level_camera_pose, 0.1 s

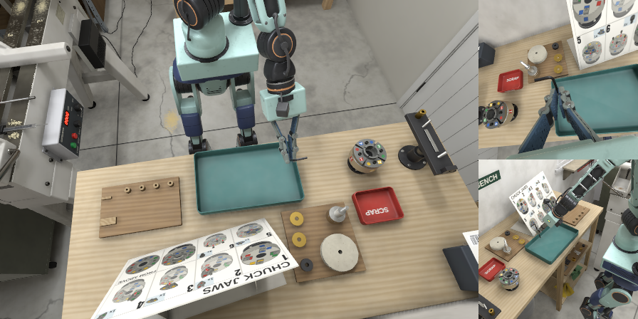R 121 630 295, 19 83 -53, -97 7 -23, 4. Base. Camera 809, -2 91 41, 100 2 0
R530657324519583447403507477004 B500500500

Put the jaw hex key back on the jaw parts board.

R514658319514583447402503479000
